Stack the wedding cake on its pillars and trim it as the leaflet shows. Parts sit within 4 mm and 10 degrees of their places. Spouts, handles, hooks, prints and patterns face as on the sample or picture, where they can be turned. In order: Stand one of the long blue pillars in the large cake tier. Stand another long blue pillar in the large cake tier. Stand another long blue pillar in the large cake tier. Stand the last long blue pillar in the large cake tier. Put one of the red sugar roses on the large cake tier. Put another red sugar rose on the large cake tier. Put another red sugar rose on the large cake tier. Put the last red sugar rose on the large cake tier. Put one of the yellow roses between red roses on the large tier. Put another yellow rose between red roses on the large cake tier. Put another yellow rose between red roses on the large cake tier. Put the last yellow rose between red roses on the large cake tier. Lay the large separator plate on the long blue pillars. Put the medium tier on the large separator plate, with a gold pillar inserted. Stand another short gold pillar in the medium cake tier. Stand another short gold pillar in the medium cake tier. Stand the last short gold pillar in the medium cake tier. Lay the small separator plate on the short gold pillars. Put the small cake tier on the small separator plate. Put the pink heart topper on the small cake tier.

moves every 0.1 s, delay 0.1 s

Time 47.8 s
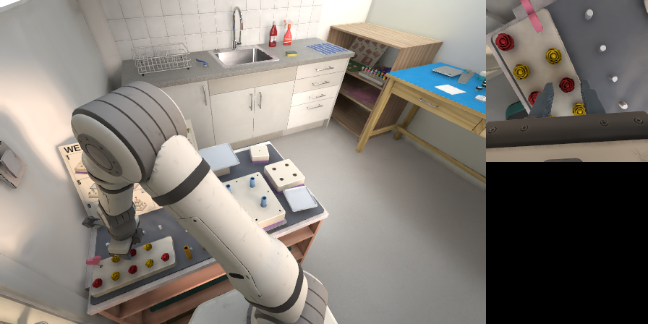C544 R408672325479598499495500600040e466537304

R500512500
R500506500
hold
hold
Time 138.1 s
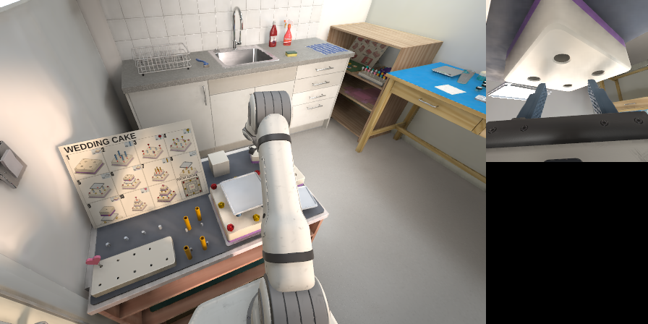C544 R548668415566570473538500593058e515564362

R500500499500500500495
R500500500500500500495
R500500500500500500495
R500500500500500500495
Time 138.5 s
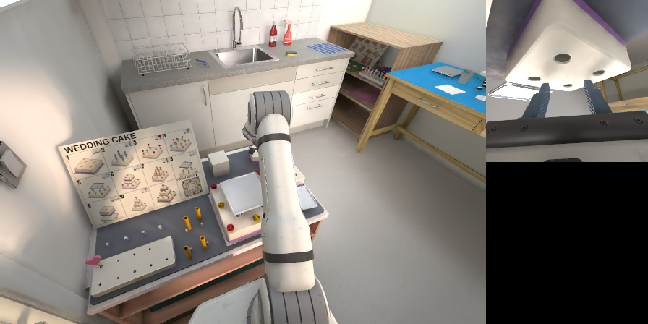C544 R548667415566570473538500593050e515564362

R500500500500500500495
R500500500500500500495
R500500499500500500495
R500500500500500500495
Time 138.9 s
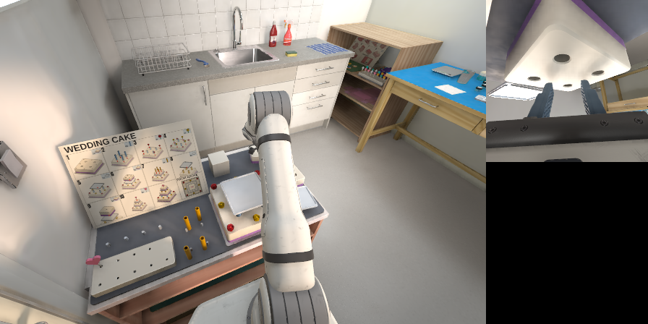C544 R548668415566570473538500593038e515564362

R500499500500500500495
R500499500500500500495
R500500500500500500495
R500500500500500500495
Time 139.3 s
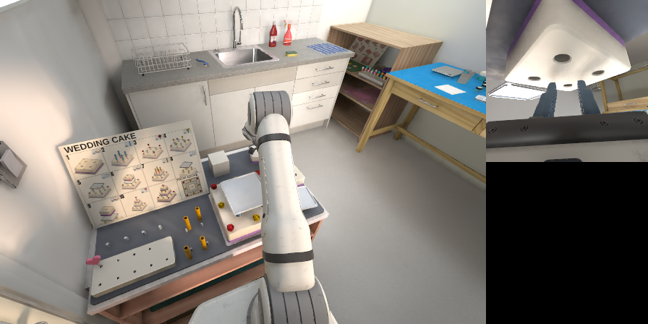C544 R548667415566570473538500593028e515564362

R500500500500500500495
R500499499500500500495
R500500499500500500495
R500500500500500500495
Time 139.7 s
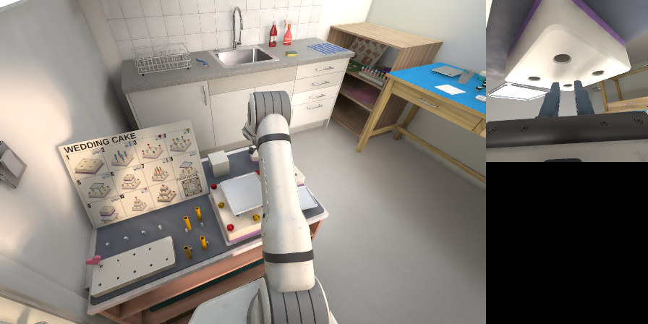C544 R548667415566570473538501593020e515564362

R500500500500500500495
R500500500500500500495
R500500500500500500496
R500500500500500500497
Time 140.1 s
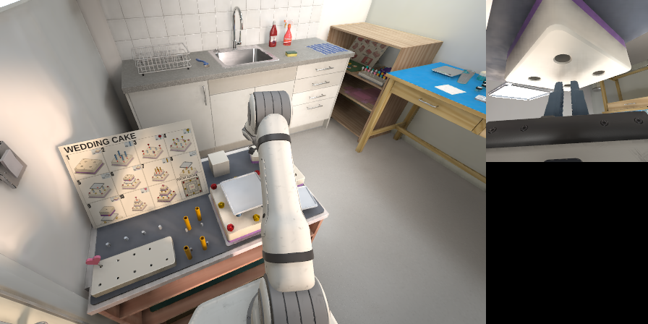C544 R547668415566570473538501593009e515564362

hold
R501499500500500500497
R500496500501500501529
R500488500502502502500
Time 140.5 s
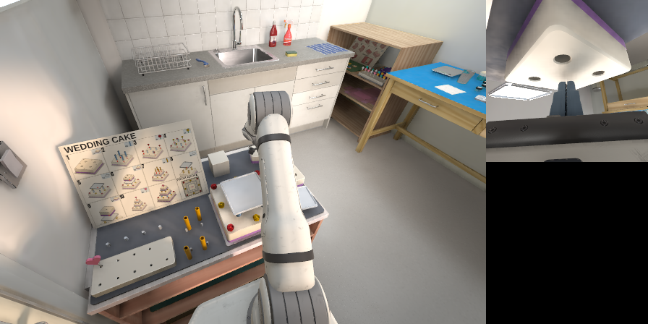C544 R548668415566570473538501593000e515564362

R498477498503504503500
R496464497505506504500
R489457494506508506500
R479458487507510508500
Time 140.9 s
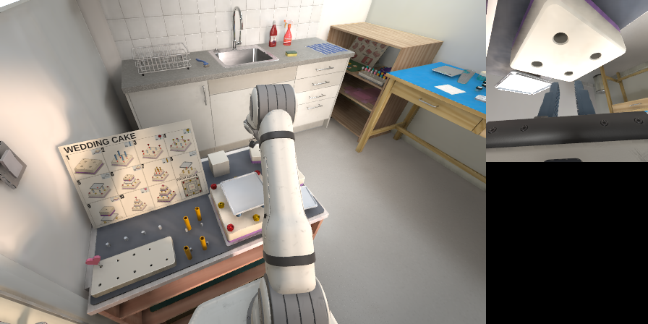C544 R546655415560576473544497590031e517553355

R468466481508511509500
R459479476508511508500
R454491473508510508500
R453499472507510507500
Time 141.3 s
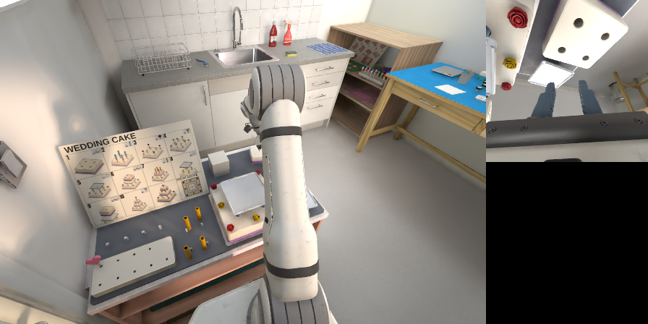C544 R534643407547584474557493582034e515543345

R453503471506509507500
R452505472506508507500
R452506472506508507500
R452505471506509507500
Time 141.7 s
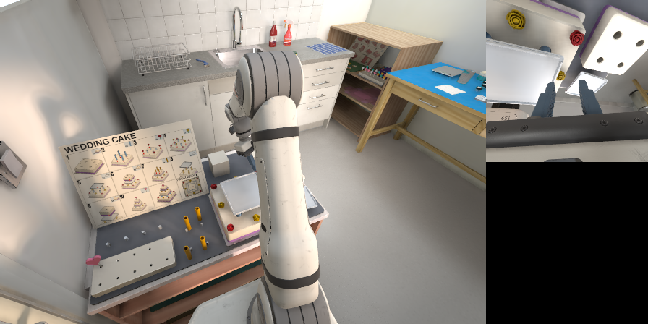C544 R510644393533592479569492572034e508533332

R452505472506509507500
R452505472506508507500
R452505472506508507500
R452505472506509507500
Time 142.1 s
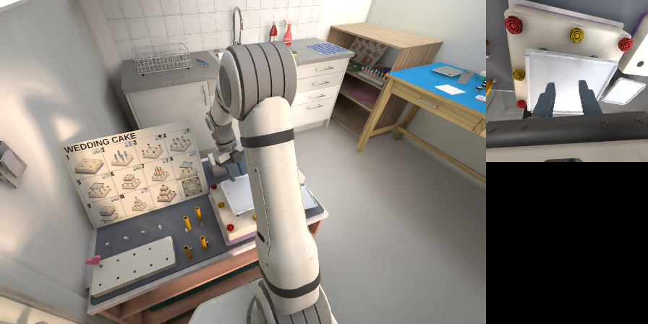C544 R492646382523596483577492563034e504530325

R452505472506509507500
R452507472507509508500
R454511474507509508500
R459519477507509508500
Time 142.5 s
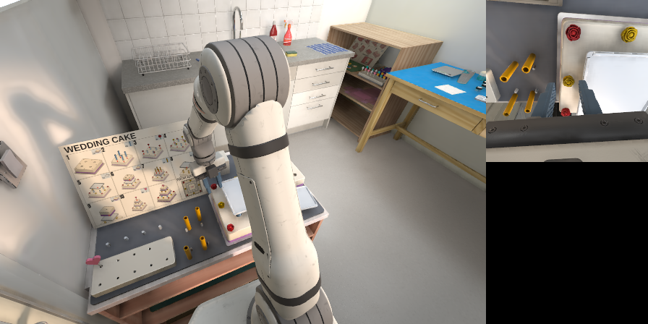C544 R471648370511599491586495551034e499526316

R467523483506508507500
R481522490504506505500
R492517496503504503500
R498509499
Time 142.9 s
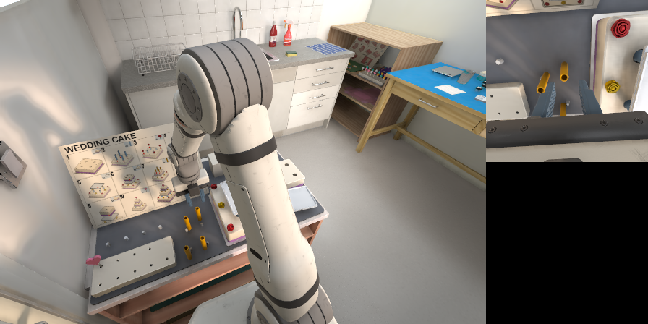C544 R458658362501600499592499540034e493528315

hold
hold
hold
R500507500
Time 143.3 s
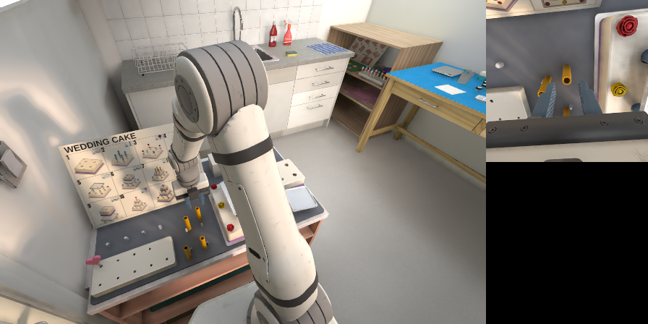C544 R457659362500600500592500539034e493528315

R500514499500500501500
R500518500
R500519500
R500517500
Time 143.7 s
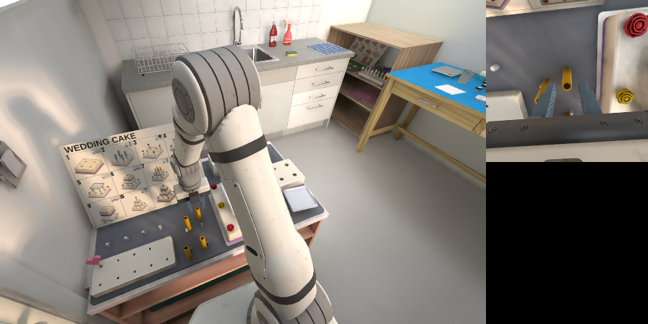C544 R457665362500600500592500539034e491530318

R500514500
R500508500
hold
hold
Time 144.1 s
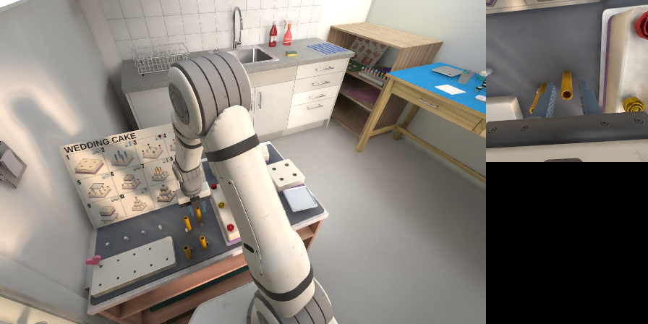C544 R457670362500600500592500539034e488533322

R500499499500500500477
hold
hold
hold
hold
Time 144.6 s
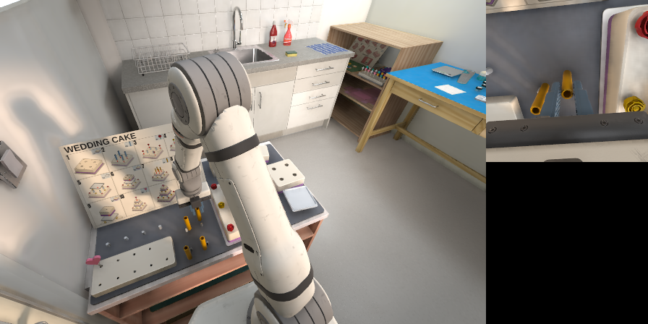C544 R457670362500600500592500539015e488533322

hold
hold
R500500500500500500495
R500500500500500500504
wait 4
R500490500
R500480500
R501468500500501500500
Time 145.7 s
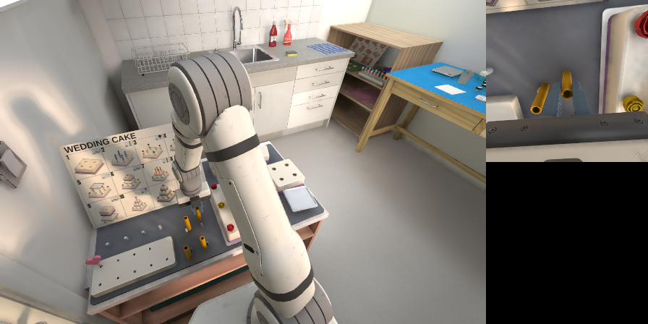C544 R457667362500600500592500539015e490531319

R502460500500504500500
R506452503500507500500
R512450505500509500500
R523455511499510500500
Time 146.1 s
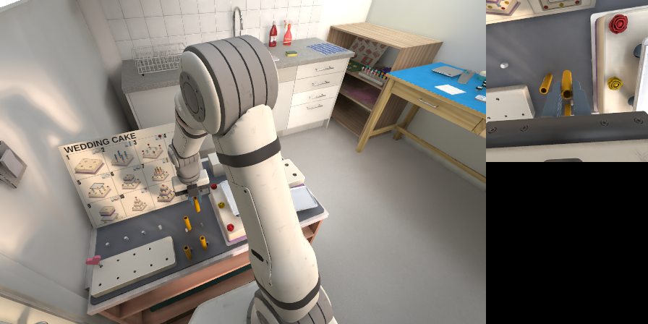C544 R458652362499600500594500534015e497525311

R534464517499510499500
R543478521500510499500
R547489523500509500500
R549495524500508500500
